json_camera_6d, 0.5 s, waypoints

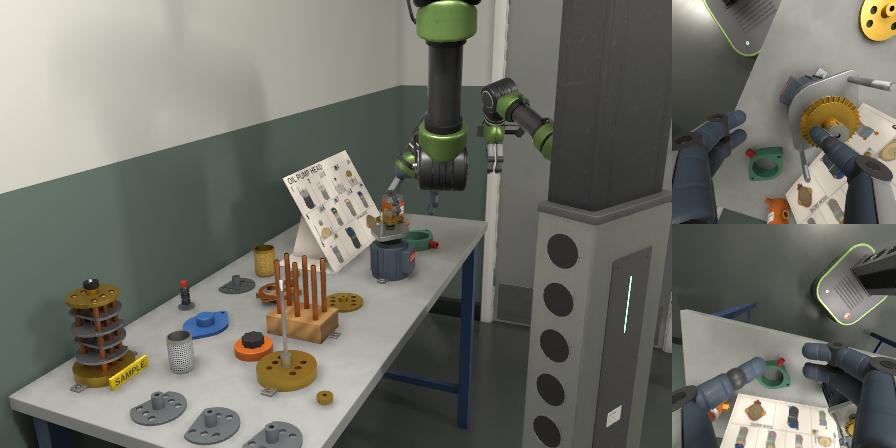R 446 -150 1738, 3 95 30, -10 30 -95, 34, tips 0 -26 129, 12 25 130, -12 25 131. L 203 -42 1620, 3 95 32, -100 2 3, 69, tips 0 37 145, 12 -49 147, -12 -49 147. Base. Camera 646, -3 -95 -30
{"right": {"position": [0.446, -0.150, 1.738], "rotation": [0.995, 0.006, -0.102, -0.099, 0.297, -0.950], "gripper": 0.034, "thumb": [0.000, -0.026, 0.129], "index": [0.012, 0.025, 0.130], "middle": [-0.012, 0.025, 0.131]}, "left": {"position": [0.203, -0.042, 1.620], "rotation": [-0.019, 0.317, -0.948, -0.999, 0.022, 0.028], "gripper": 0.069, "thumb": [0.000, 0.037, 0.145], "index": [0.012, -0.049, 0.147], "middle": [-0.012, -0.049, 0.147]}, "base": [0.000, 0.000, 0.000]}

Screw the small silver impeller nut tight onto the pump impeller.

{"right": {"position": [0.444, -0.151, 1.730], "rotation": [0.995, 0.005, -0.102, -0.099, 0.304, -0.947], "gripper": 0.034, "thumb": [0.000, -0.026, 0.129], "index": [0.012, 0.025, 0.130], "middle": [-0.012, 0.025, 0.131]}, "left": {"position": [0.166, -0.041, 1.626], "rotation": [0.085, 0.306, -0.948, -0.996, 0.055, -0.071], "gripper": 0.088, "thumb": [0.000, 0.058, 0.144], "index": [0.012, -0.049, 0.147], "middle": [-0.012, -0.049, 0.147]}, "base": [-0.002, 0.001, 0.003]}
